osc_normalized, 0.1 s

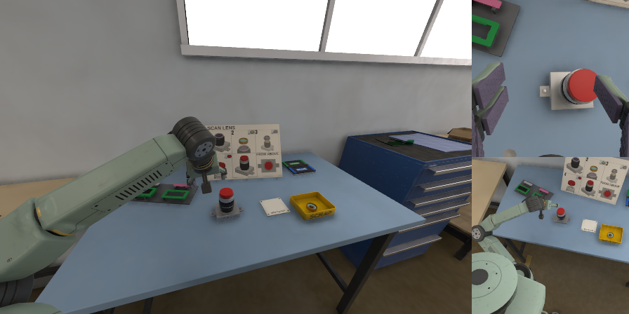R 717 24 175, 60 -4 -80, 7 -99 11, 90. Base. Camera 247 -12 476, 90 -11 -42, -13 -99 0

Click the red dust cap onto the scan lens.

[-0.016, 0.053, 0.016, -0.007, -0.109, 0.000, -0.49, 0.000, 0.000, 0.000]
